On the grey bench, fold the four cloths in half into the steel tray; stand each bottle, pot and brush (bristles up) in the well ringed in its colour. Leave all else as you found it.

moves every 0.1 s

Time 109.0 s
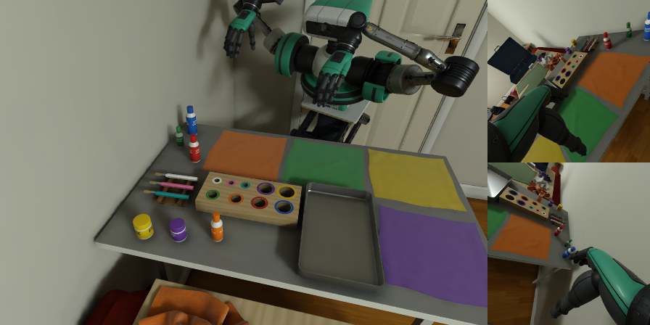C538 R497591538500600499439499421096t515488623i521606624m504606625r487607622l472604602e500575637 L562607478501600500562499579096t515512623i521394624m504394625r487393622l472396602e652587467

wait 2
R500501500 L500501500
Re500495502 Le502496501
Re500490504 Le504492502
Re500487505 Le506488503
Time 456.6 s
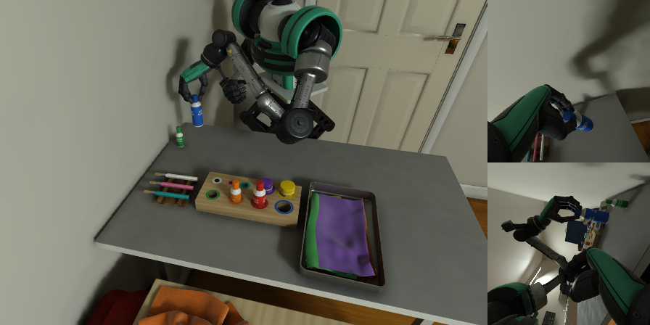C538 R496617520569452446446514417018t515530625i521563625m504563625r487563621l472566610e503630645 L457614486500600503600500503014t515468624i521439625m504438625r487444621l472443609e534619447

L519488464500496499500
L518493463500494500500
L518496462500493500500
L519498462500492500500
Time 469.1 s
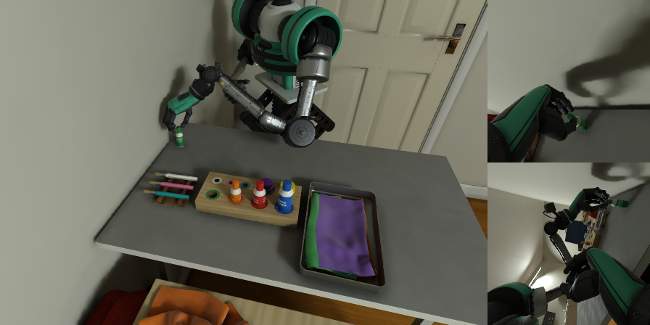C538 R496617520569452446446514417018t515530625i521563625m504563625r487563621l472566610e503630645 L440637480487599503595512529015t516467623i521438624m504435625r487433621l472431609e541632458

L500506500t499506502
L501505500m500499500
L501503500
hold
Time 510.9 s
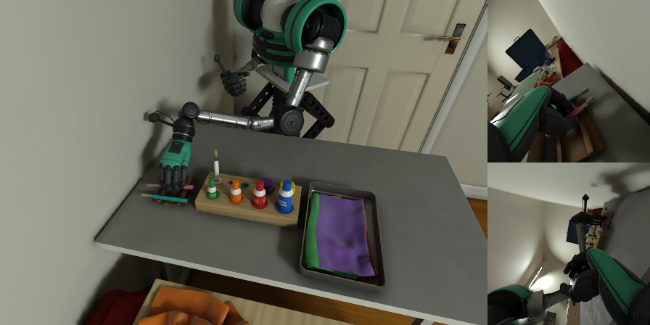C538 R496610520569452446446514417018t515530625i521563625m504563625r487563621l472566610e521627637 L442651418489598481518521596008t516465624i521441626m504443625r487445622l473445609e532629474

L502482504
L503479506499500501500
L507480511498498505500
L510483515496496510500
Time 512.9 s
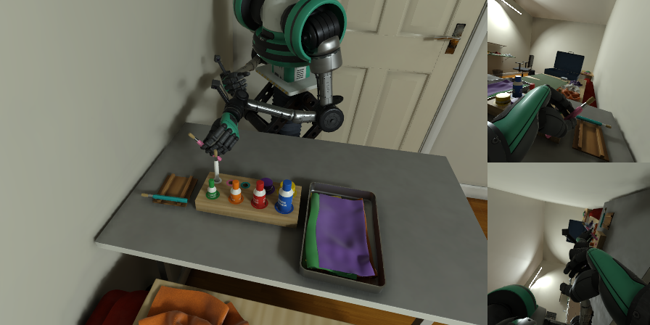C538 R496609520569452446446514417018t515530625i521563625m504563625r487563621l472566610e521627637 L469629437433549445458536584008t515465624i521441625m504443625r487445622l473445609e572635493

L519497499496494515500
L520498496495494514500
L521499494495495514500
L522499494495495514500
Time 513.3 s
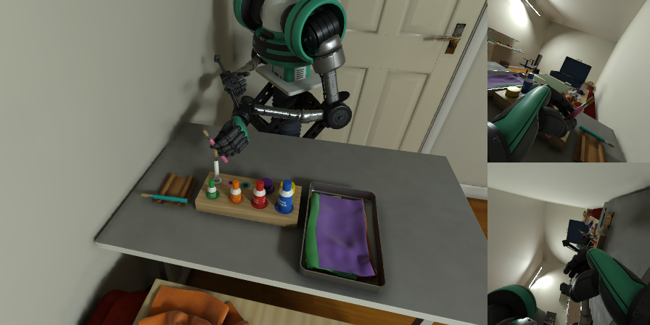C538 R496610520569452446446514417018t515530625i521563625m504563625r487563621l472566610e521627637 L477628435429532437445531578008t515465624i521441625m504443625r487445622l473445609e579634496

L521499494496494515500
L521499493496494515500
L519499491496494515500
L517500488495494514500
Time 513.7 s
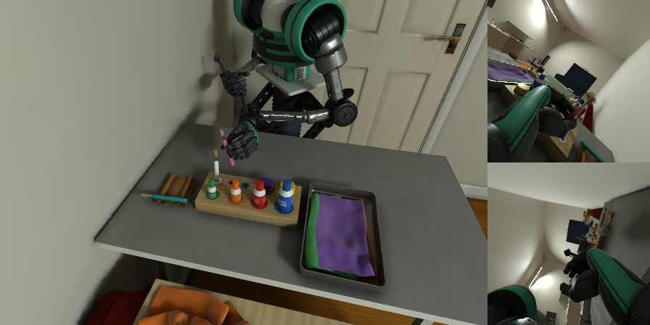C538 R496609520569452446446514417018t515530625i521563625m504563625r487563621l472566610e521627637 L486627431430513430433522571008t515465624i521441625m504443625r487445622l473445609e584632497

L511501480496495513500e498500492
L506502473496496511500e493502487
L501503471497496509500e489503487
L499505475498497507500t499488496m500502499r501503498
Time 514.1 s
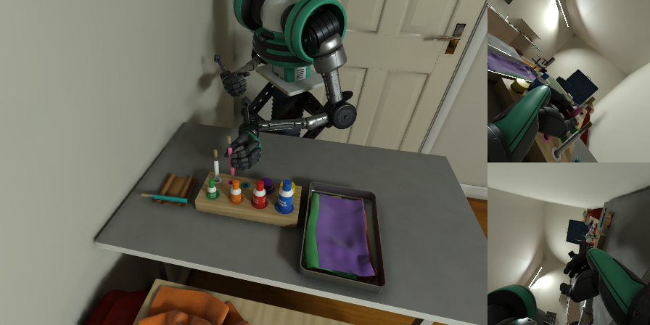C538 R496609520569452446446514417018t515530625i521563625m504563625r487563621l472566610e521627637 L488627421433498426426515566008t515465624i521441625m504443625r487445622l473445609e582632493

L498507484
L499509492500499501500
L499507497r500501499
hold
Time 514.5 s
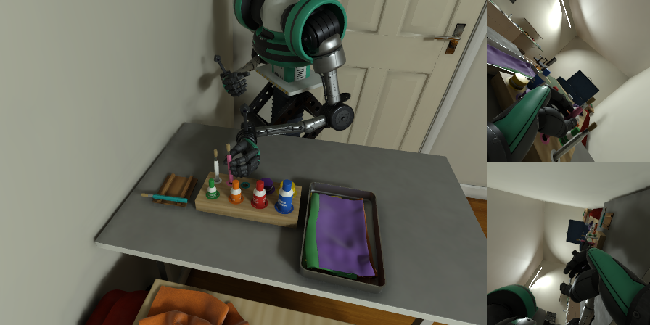C538 R496610520569452446446514417018t515530625i521563625m504563625r487563621l472566610e521627637 L487630417434497425425514565008t515465624i521441625m504443625r488445621l473445609e580633491

hold
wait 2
L500501501
L499502501
L499503501
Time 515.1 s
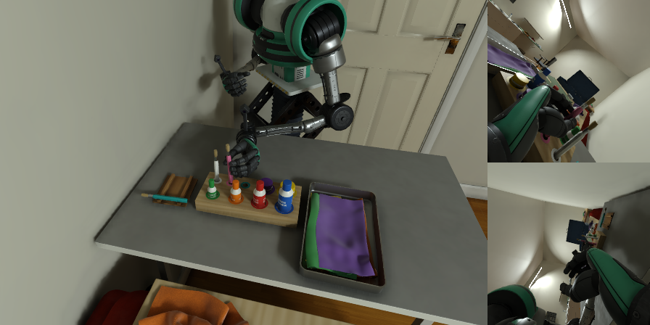C538 R496609520569452446446514417018t515530625i521563625m504563625r487563621l472566610e521627637 L487631417434497425425514565008t515465624i521441625m504443625r488445621l473445609e579633491

L500503500
L500503500
L500503500
L500503500
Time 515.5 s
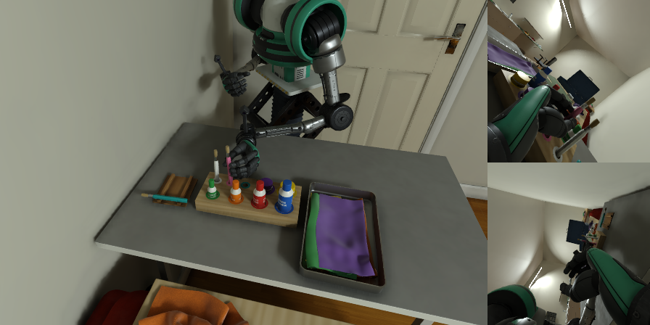C538 R496609520569452446446514417018t515530625i521563625m504563625r487563621l472566610e521627637 L487632417434497425425514565008t515465624i521441625m504443625r488445621l473445609e579633491

L501504500
L500505500
L500505500
L500504500
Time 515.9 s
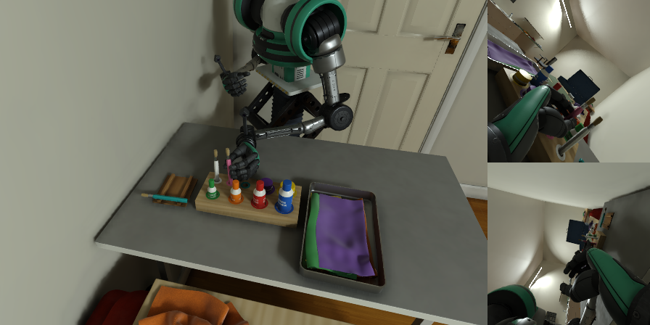C538 R496609520569452446446514417018t515530625i521563625m504563625r487563621l472566610e521627637 L487634417434497425425514565008t515465624i521441625m504443625r488445621l473445609e579633492

L500503501
L500504501
L500503500
L500502500
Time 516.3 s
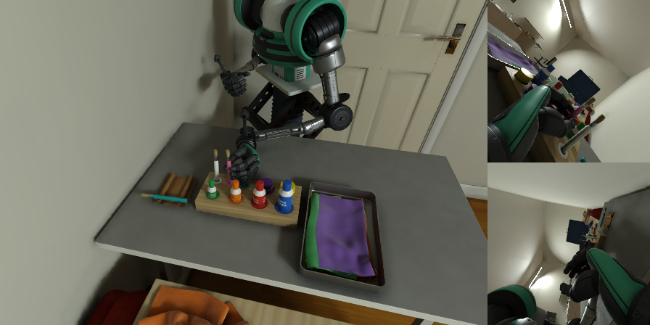C538 R496609520569452446446514417018t515530625i521563625m504563625r487563621l472566610e521627637 L487635418434497425425514565008t515465624i521441625m504443625r488445621l473445609e579633492

hold
hold
Lt500494499i500504499m500501500r500501500
Lt500499500i500501500m500501500r500501500
Lt500501500i500499500m500499500r500499500l500499500
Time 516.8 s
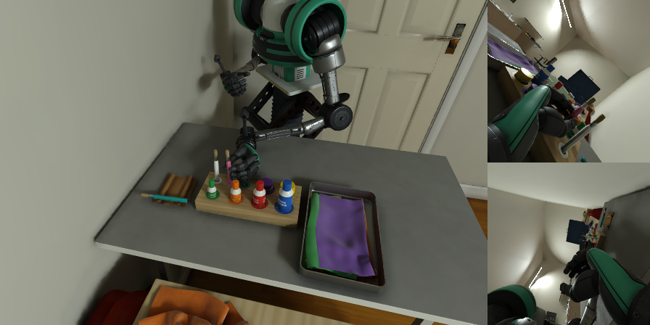C538 R496610520569452446446514417018t515530625i521563625m504563625r487563621l472566610e521627637 L487635418434497425425514565009t515466625i521441626m504443625r487444621l473445609e579633492

Lt500501500i500498500m500498500r500498500l500498500
Lt500502500i500498500m500497500r500497500
Li500497500m500497500r500497500l499498500
Lt500503500i500497500m500497500r500497500l499497500
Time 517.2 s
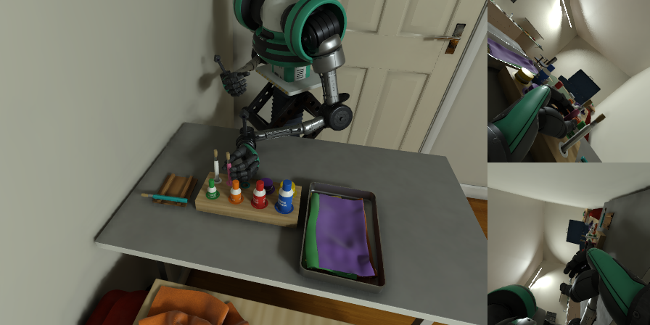C538 R496609520569452446446514417018t515530625i521563625m504563625r487563621l472566610e521627637 L487635418434497425425514565014t515468625i521438626m504440625r487442621l474444609e579633492

Ll499496500
Ll498495500
hold
hold
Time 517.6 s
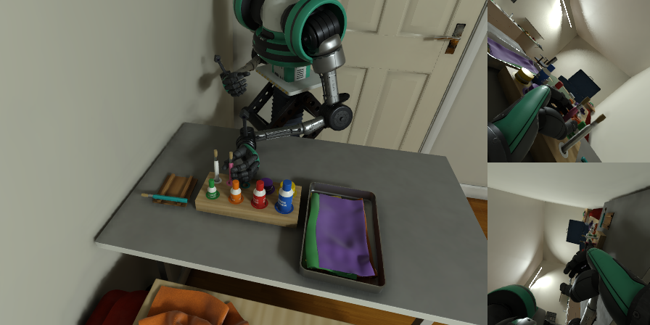C538 R496609520569452446446514417018t515530625i521563625m504563625r487563621l472566610e521627637 L487636418434497425425514565018t515470625i521436626m504438625r487440621l473439609e579633492

hold
hold
hold
Ll499501500
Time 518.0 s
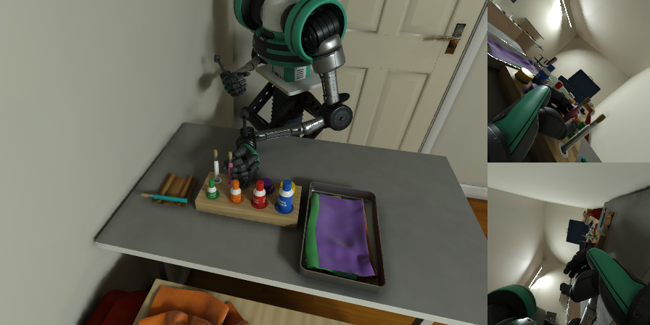C538 R496609520569452446446514417018t515530625i521563625m504563625r487563621l472566610e521627637 L487636418434497425425514565018t515470625i521436626m504438625r487440621l473438609e579633492

hold
hold
hold
Ll500501500
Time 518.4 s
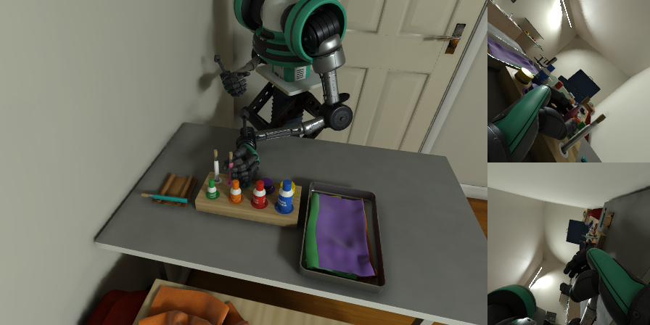C538 R496609520569452446446514417018t515530625i521563625m504563625r487563621l472566610e521627637 L487635418434497425425514565018t515470625i521436626m504438625r487440621l473439609e579633492

hold
hold
hold
L504499504t500502500i500498500m500497500r500495500l499496501
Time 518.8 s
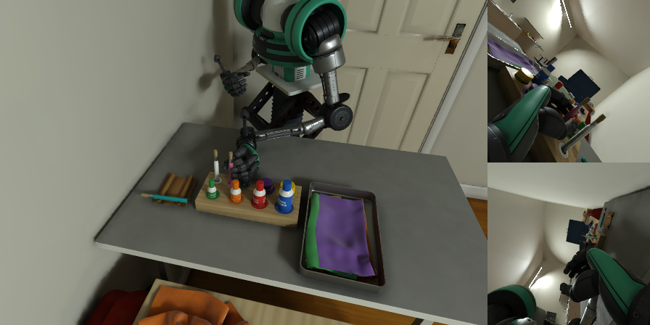C538 R496609520569452446446514417018t515530625i521563625m504563625r487563621l472566610e521627637 L487636418434497425425514565018t515470625i521436626m504438625r487440621l473440609e579633492

L508497508r500494500l499493501
L511495514m500497500l499492500
L511493518500501500500
L506492520502502495500l500498499
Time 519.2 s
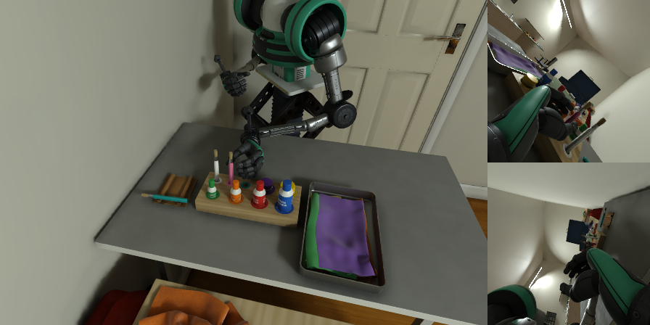C538 R496609520569452446446514417018t515530625i521563625m504563625r487563621l472566610e521627637 L491634423434497425426514565022t515472625i521434626m504435625r487434621l472432609e584632495

L499492521503504489500
L493492520504505486500e511496503
L490494519504506485500
L487494517504506485500
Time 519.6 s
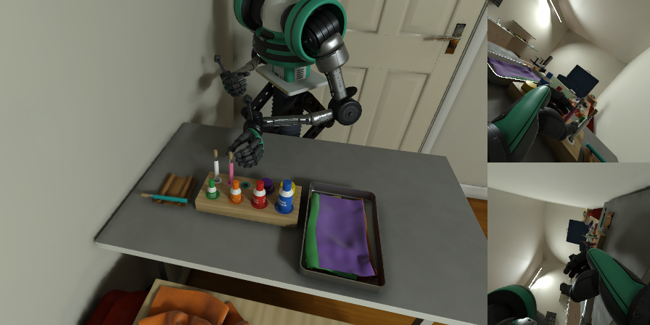C538 R496610520569452446446514417018t515530625i521563625m504563625r487563621l472566610e521627637 L489632431430514430433523571023t515472625i521434626m504434625r487434621l473431609e588630497

L485495514505506485500
L481497510505506485500
L479498505505506485500
L477499502505506485500
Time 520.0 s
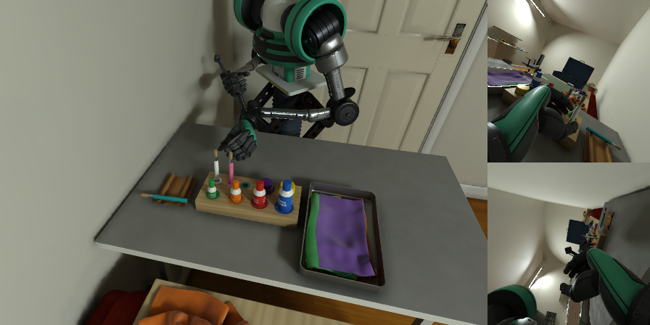C538 R496609520569452446446514417018t515530625i521563625m504563625r487563621l472566609e521627637 L482631436429533438445531578023t515472625i521434626m504434625r487434621l473431609e585632497

L477499501505506485500
L477499501504506485500
L477499501504506485500
L476500501505506485500
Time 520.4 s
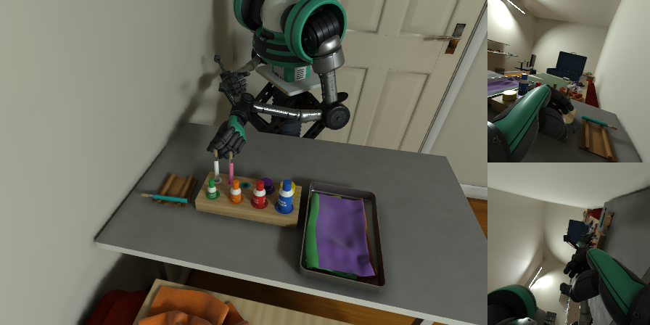C538 R496609520569452446446514417018t515530625i521563625m504563625r487563621l472566610e521627637 L473631437433549445458536583023t515472625i521434626m504434625r487434621l473431609e577634495

L476500501505506485500
L476500501505506485500e472504487
L476500500505506485500e471502481
L477500498505505484500e470501481
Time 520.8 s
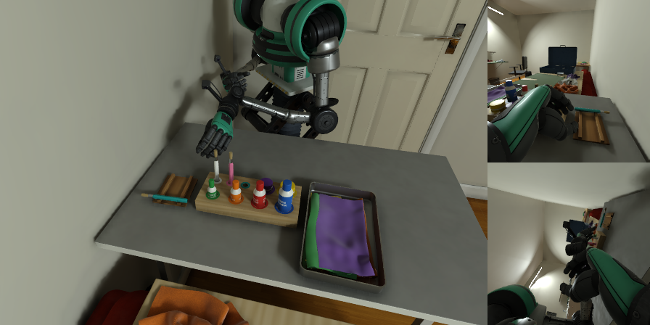C538 R496609520569452446446514417018t515530625i521563625m504563625r487563621l472566610e521627637 L462632438442568455475537589023t515472625i521434626m504434625r487434621l473431609e565636490

L477502495505506484500
L478503487505506485500
L480504479505506485500
L482506473505506485500
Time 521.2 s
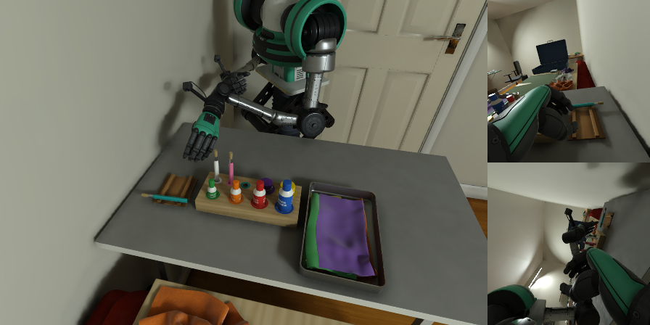C538 R496610520569452446446514417018t515530625i521563625m504563625r487563621l472566610e521627637 L454634433456582465491535593023t515472625i521434626m504434625r487434621l473431609e552636484

L482507470505506485500
L482508469505506485500
L482508469505505485500e469489484
L482509469505505486500e468488488
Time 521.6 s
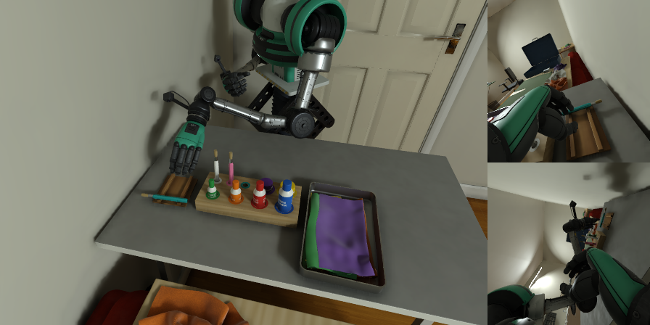C538 R496610520569452446446514417018t515530625i521563625m504563625r487563621l472566610e521627637 L447638421472592474506529596023t515472625i521434626m504434625r487434621l473431609e540632476

L483511471505505487500e469487490
L486514474504505489500e475489494
L489516479502504492500e481491496
L492514485501502495500
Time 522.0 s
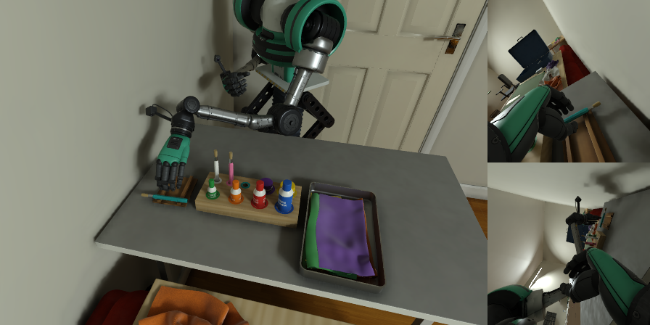C538 R496610520569452446446514417018t515530625i521563625m504563625r487563621l472566610e521627637 L441644411486597481516521596023t515472625i521434626m504434625r487434621l473431609e529627473

L495510489500501497500
L498506494
hold
hold
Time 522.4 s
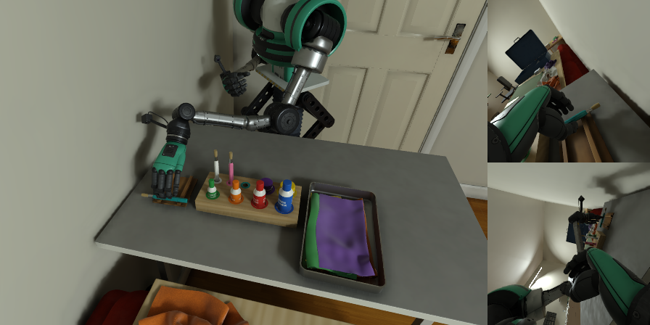C538 R496610520569452446446514417018t515530625i521563625m504563625r487563621l472566610e521627637 L440647408489598481518521596023t515472625i521434626m504434625r487434621l473431609e528625472

L500500500500500500500
hold
hold
L500502500
L499504500
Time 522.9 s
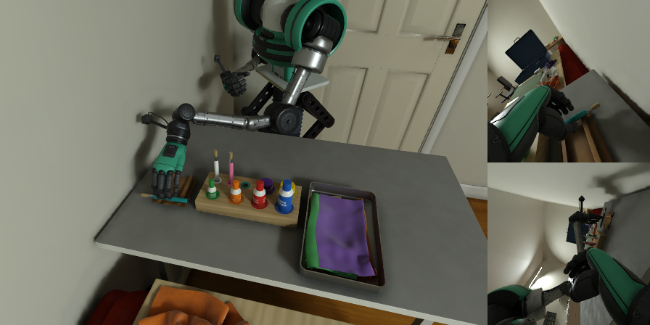C538 R496609520569452446446514417018t515530625i521563625m504563625r487563621l472566610e521627637 L440647408489598481518521596023t515472625i521434626m504434625r487434621l473431609e528625472

L499506499
L499506499
L499505499
L499506499
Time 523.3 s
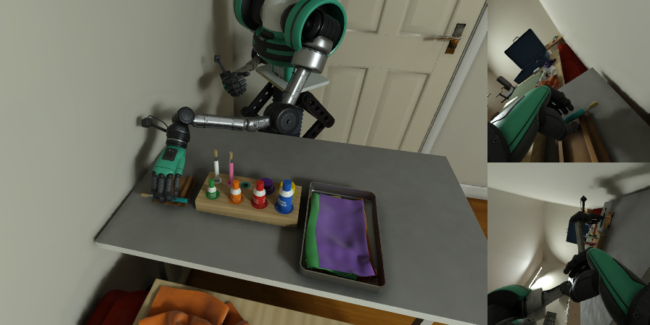C538 R496610520569452446446514417018t515530625i521563625m504563625r487563621l472566610e521627637 L439650407489598481518521596023t515472625i521434626m504434625r487434621l473431609e527626472

L499505499
L500505499
L500504499
L500503499
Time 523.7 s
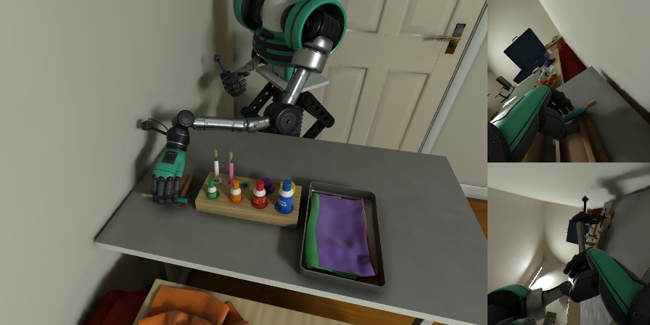C538 R496610520569452446446514417018t515530625i521563625m504563625r487563621l472566610e521627637 L439652407489598481518521596023t515472625i521434626m504434625r487434621l473431609e527626472

L500501500
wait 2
Lt500497500i500503500m500502500r500502500l500502500
Lt500494500i500506500m500505500r500505500l500505500
Li500506500m500505500
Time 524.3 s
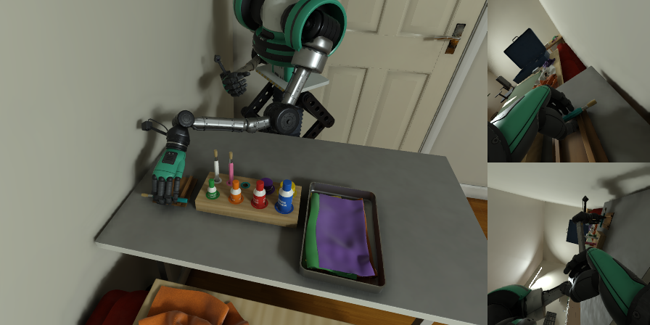C538 R496610520569452446446514417018t515530625i521563625m504563625r487563621l472566610e521627637 L439652407489598481518521596018t515469625i521437626m504436625r487436621l473433609e527626472

Lt500495500i500507500m500505500r500505500l500505500
Lt500495500m500505500r500505500l500504500
Lt500497499i500503499m500501500r500507500l500508500
Lt501492497i500504498m500501499
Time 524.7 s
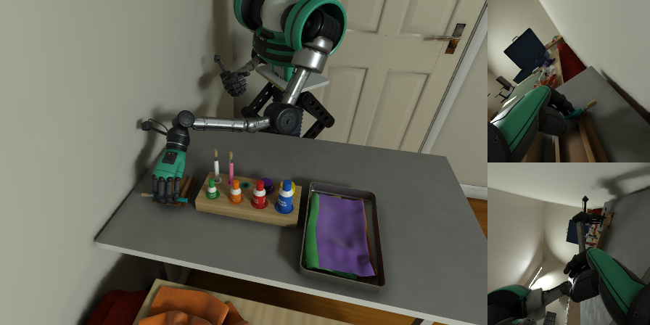C538 R496609520569452446446514417018t515530625i521563625m504563625r487563621l472566610e521627637 L439652407489598481518521596009t515466625i521442626m504441626r487442622l472440609e527626472

Lt501487495i499506497m500502498r500501500
Lt501486495i499507497r500501499
Li499508497m500502499r500502499l500501500
Lt500489496i500509497
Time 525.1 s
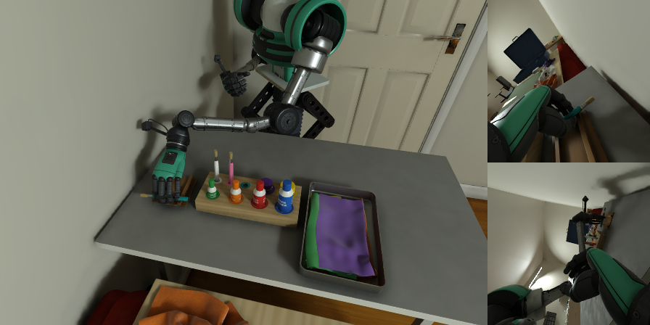C538 R496610520569452446446514417018t515530625i521563625m504563625r487563621l472566610e521627637 L439652407489598481518521596007t516463624i520441625m504442624r487443622l473445609e527626472

hold
hold
L501494501
L502488503
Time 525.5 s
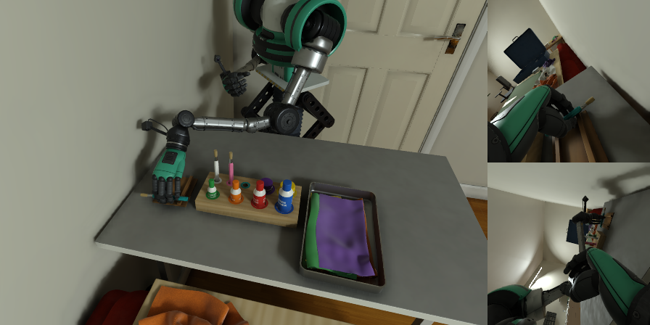C538 R496610520569452446446514417018t515530625i521563625m504563625r487563621l472566610e521627637 L439651407489598481518521596007t516464624i521442625m504442624r487444622l473445609e527626472

L503482506
L504479509500499501500
L507479517498496505500
L511482526495494510500
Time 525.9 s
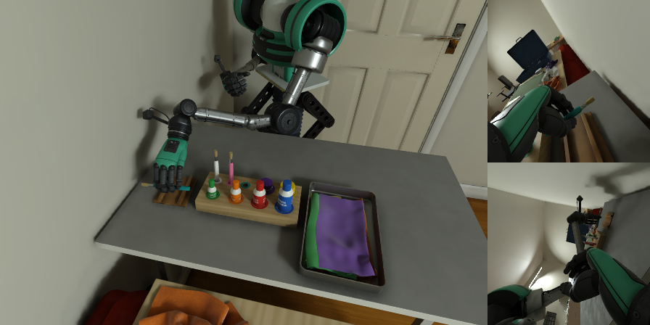C538 R496610520569452446446514417018t515530625i521563625m504563625r487563621l472566610e521627637 L440644410488597481517521596007t516464624i521442625m504442624r487444622l473445609e529627473

L514485532494492513500
L515486533494492514500e523515520
L515487531494492514500t499489497r501502499e525511509
L515489529494492513500e527507500
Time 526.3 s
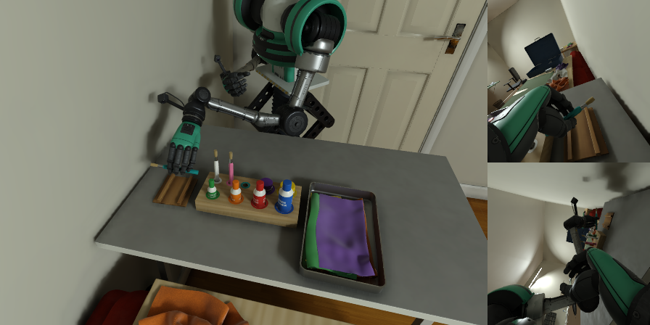C538 R496609520569452446446514417018t515530625i521563625m504563625r487563621l472566610e521627637 L446638422473592471502531595007t516464624i521442625m504442624r487444622l473445609e538633480

L516491525494492513500e526505501
L517492521494492514500e525504503
L519493518494492514500e524505506
L519493516494492513500
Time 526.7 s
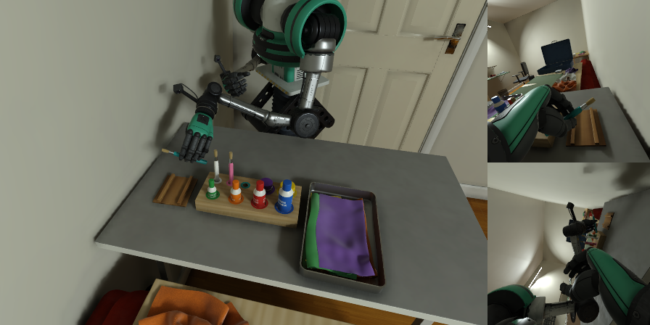C538 R496610520569452446446514417018t515530625i521563625m504563625r487563621l472566610e521627637 L453634432459581458482538591007t515464624i521442625m504442624r488444621l473445609e549635481

L519494515494492513500
L519494515494492513500
L520495513494492513500
L520496509494492514500
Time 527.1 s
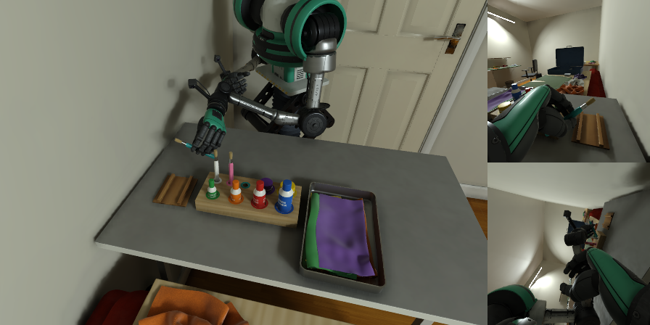C538 R496609520569452446446514417018t515530625i521563625m504563625r487563621l472566610e521627637 L461631437450568447465540585007t515464624i521442625m504442624r488444621l473445609e557636487

L521497503494492514500
L522497499494492513500
L523498497494492513500e519499510
L523498497493492513500e519498511
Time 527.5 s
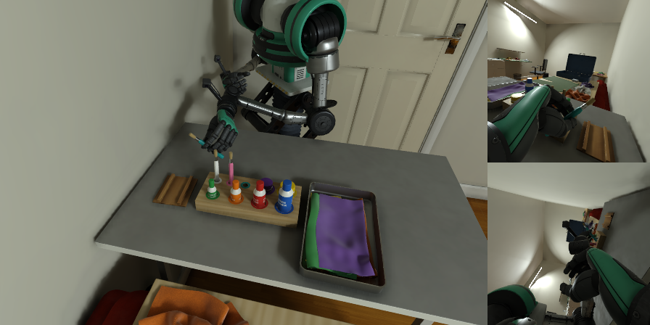C538 R496610520569452446446514417018t515530625i521563625m504563625r487563621l472566610e521627637 L469629438445555437450538578007t515464624i521442625m504442624r488444621l473445609e565636490

L523498498493492513500e517498508
L523497497494492513500t499488496i500507498
L523498496494492514500
L523498496494492514500
